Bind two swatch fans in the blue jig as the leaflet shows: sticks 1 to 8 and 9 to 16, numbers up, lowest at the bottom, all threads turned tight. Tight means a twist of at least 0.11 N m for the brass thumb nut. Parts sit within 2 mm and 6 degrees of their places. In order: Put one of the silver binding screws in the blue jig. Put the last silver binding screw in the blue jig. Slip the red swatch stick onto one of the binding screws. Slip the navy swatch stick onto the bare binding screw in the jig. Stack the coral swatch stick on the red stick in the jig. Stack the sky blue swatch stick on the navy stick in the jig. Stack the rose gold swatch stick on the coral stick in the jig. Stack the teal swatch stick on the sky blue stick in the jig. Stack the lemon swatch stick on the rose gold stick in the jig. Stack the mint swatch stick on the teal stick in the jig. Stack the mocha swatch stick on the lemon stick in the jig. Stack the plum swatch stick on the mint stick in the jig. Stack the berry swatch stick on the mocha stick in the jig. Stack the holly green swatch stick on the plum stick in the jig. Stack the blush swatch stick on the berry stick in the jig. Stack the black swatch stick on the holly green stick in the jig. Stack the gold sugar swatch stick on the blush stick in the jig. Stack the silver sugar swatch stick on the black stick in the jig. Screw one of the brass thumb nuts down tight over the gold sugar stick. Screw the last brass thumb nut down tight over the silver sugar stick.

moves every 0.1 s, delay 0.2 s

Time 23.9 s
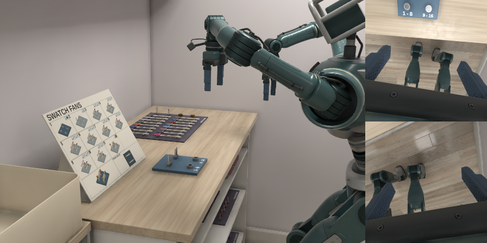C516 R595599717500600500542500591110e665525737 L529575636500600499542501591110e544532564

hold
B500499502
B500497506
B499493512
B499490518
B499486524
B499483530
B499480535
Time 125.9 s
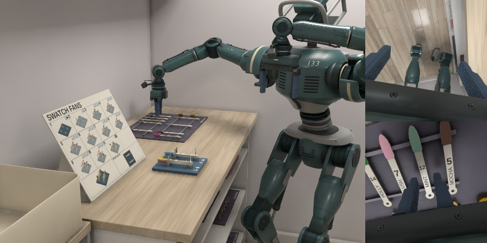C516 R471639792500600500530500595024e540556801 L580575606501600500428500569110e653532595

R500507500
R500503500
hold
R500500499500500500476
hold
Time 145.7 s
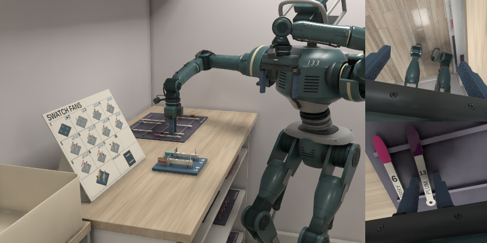C516 R490643728500600500529500596024e528570791 L580575606501600500428500569110e653532595

hold
hold
hold
hold
hold
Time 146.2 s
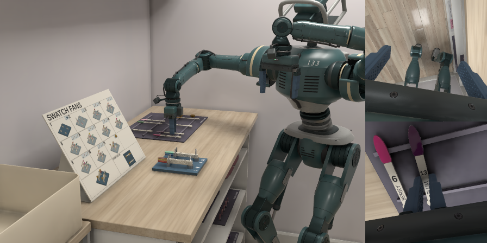C516 R490643728500600500529500596011e528570791 L580575606501600500428500569110e653532595

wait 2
R500488497
R501478492
R504477475
R506484459
R507489449e479536465
R508492446
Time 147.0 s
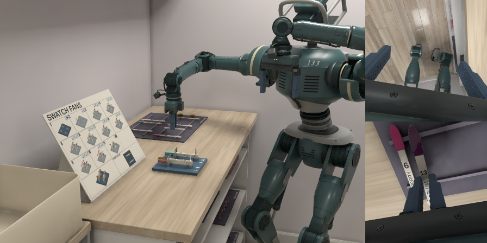C516 R492636722500600500529500596011e527572789 L580575606501600500428500569110e653531595

R509493445
R509494446
R509494445
R509495445
R509496446
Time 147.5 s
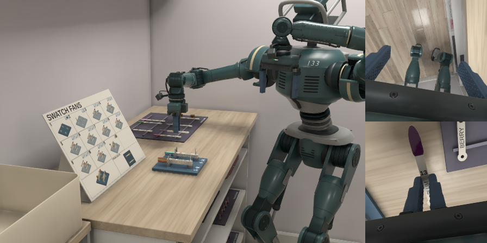C516 R496631694500600500529500596011e517589768 L580575606501600500428501569110e653532595

R508496446e495505448
R508497446e496495450
R508498446e499493451
R508500448e503496451
R508503452e506497454
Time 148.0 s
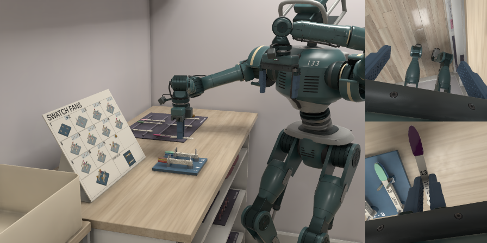C516 R500629666501600500529499596011e513594740 L580575606501600500428501569110e653532595

R506503462e507498464
R504503474499500501500
R502502487
hold
hold
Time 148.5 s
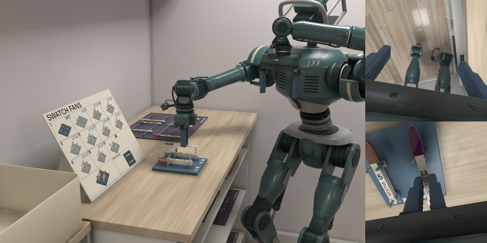C516 R503630646500600500529500596011e516592719 L580575606501600500428501569110e653532595

hold
hold
R500502500
R500504500
R500505500
R500505500
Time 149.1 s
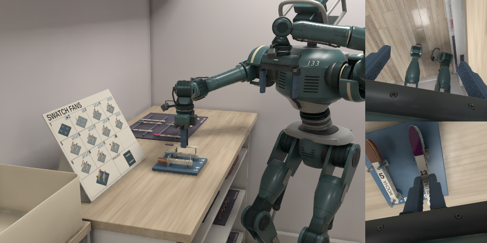C516 R503631645500600500529500596011e516592718 L580575606501600500428500569110e653532595

R500505500
R500505500
R500505500
R500505500
R500505500
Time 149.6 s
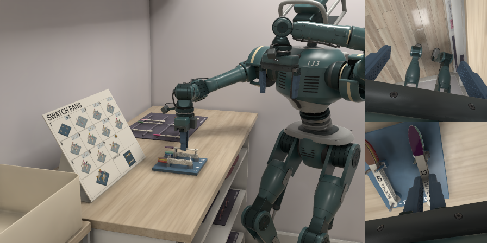C516 R503633645500600500529500596011e517593718 L580575606501600500428500569110e653532595

R500505500
R500505500
R500505500
R500504500
hold
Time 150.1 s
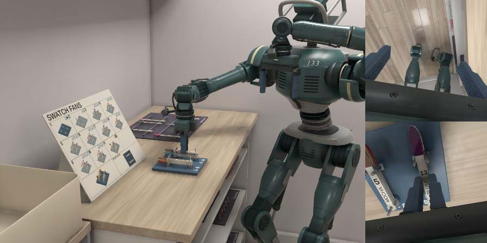C516 R503636645500600500529500596011e517594718 L580575606501600500428500569110e653532595

R500501500500500500513
hold
hold
hold
hold
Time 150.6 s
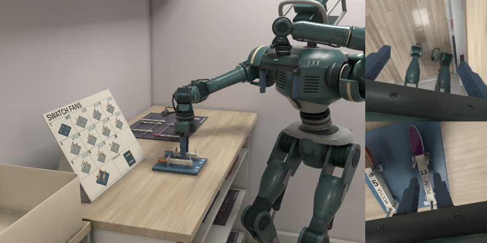C516 R503637645500600500529500596024e517595718 L580575606501600500428500569110e653532595

hold
R499488503
R498478509
R494480525
R491492542501500500503
R488501552
R488505554
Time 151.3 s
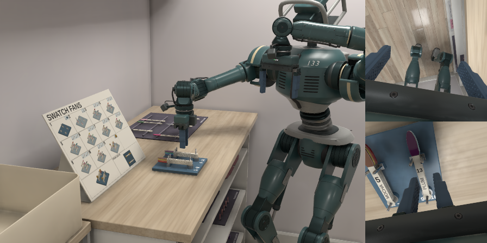C516 R502631650500600499529501596024e515593722 L580575605501600500428500569110e653532595

R488506554e498496554
R488506554
R488506554
R488506554500500499503
R488506554
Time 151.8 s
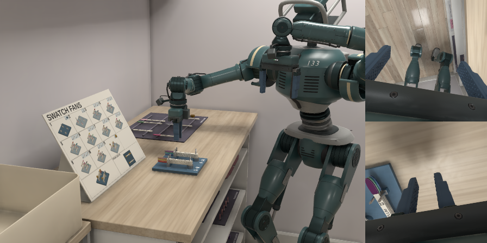C516 R496633678499600500529500596027e514592749 L580575606501600500428500569110e653532595

R488505554
R488505552
R489505548
R492505538
R494503527
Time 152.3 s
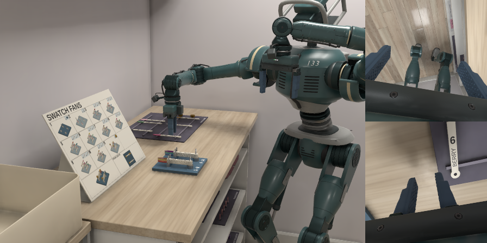C516 R490636705500600500529500596030e519584775 L580575606501600500428500569110e653532595

R497501514
hold
hold
hold
R500508500500500500495
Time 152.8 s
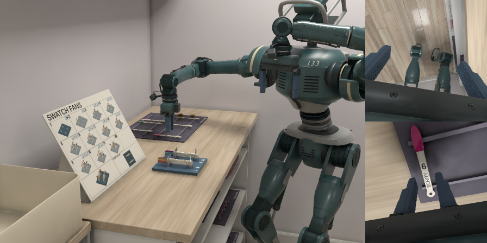C516 R487637718500600500529500596030e523578783 L580575606501600500428500569110e653532595

R500515500500500500494
R500517500
R500512500
R500507500
hold
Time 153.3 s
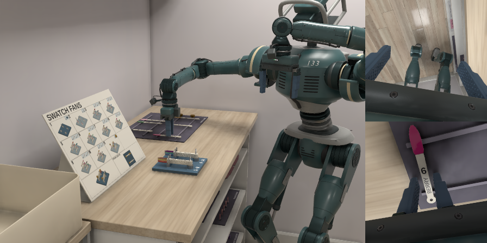C516 R487642717500600500529500596024e523580783 L580575606501600500428500569110e653532595

hold
R500500500500500501476
hold
R501500500500500500500
hold
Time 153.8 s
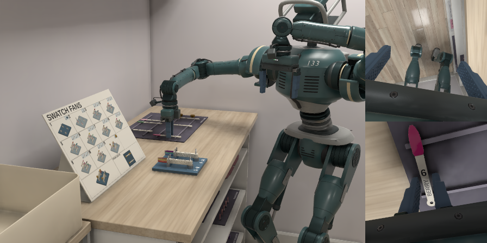C516 R487644717499600500529500596016e523580783 L580575606501600500428500569110e653532595

hold
hold
R500488498
R500478493
R502477477
R505485460
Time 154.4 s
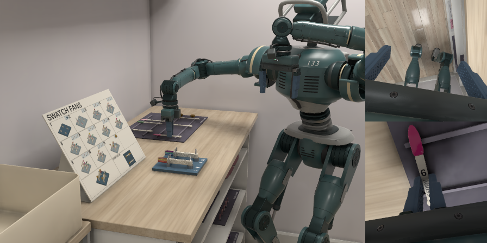C516 R487642717500600500529500596011e523580783 L580575606501600500428501569110e653532595

R506490450e483521459
R506492448e484517455
R506493447
R507494447
R507495447
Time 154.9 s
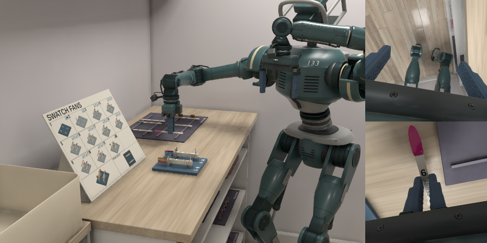C516 R490634698500600500529500596011e517587767 L580575606501600500428501569110e653531595

R506495447
R506496447
R506496447
R506496447
R506496447
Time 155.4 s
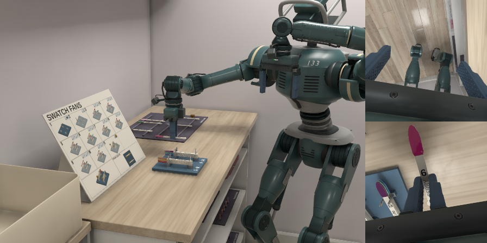C516 R493631670500600500529500596011e513592741 L580575606501600500428501569110e653532595

R507497448
R506498448
R506500450
R505503454
R504504464499500501500
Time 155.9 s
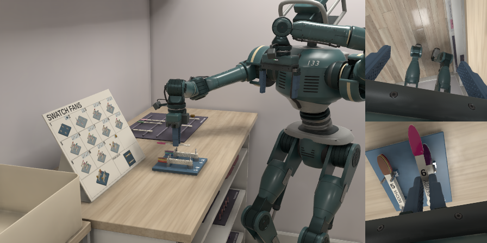C516 R496629643501600501529499596011e518590713 L580575606501600500428501569110e653532595

R502503474
R500502487
hold
hold
hold
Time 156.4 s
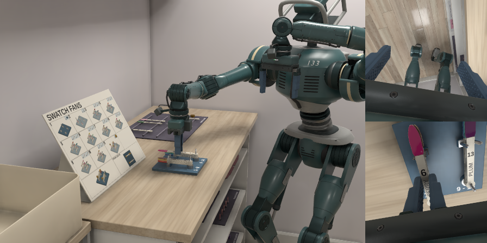C516 R499630626500600500529500596011e526585695 L580575606501600500428501569110e653532595

hold
hold
R500502500
R499505500
R499506500
R500506500
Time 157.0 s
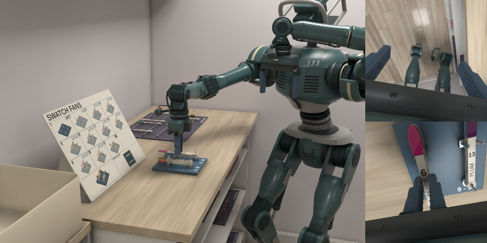C516 R498631626500600500529500596011e526585695 L580575606501600500428500569110e653532595

R501505500
R500505500
R500505500
R500506500
R500506500
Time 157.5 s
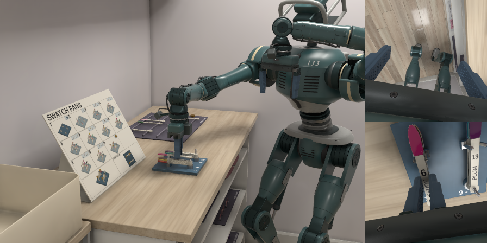C516 R498634626500600500529500596011e526587695 L580575606501600500428500569110e653532595

R500505500
R500503500
R500501500500500500513
hold
hold
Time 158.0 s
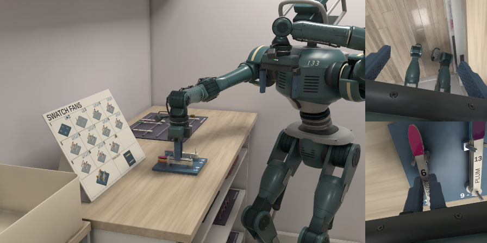C516 R498636626500600500529500596011e527588695 L580575606501600500428500569110e653532595

hold
hold
hold
R499488503e495493505
R498479510
R493481528
